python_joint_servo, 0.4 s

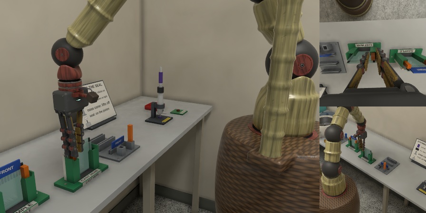R joints -47 24 30 85 0 41 25, 444 442 926, 0 0 -100, -38 93 0, 23. Torso joints 259. Camera -266 746 1266, 71 -64 -28, -67 -75 1
arm.servo_j([-0.818, 0.425, 0.517, 1.483, -0.001, 0.713, 0.433])
arm.gripper.move(0.023)
torso.move(0.259)

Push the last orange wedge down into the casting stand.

arm.servo_j([-0.819, 0.417, 0.512, 1.484, -0.001, 0.727, 0.433])
arm.gripper.move(0.027)
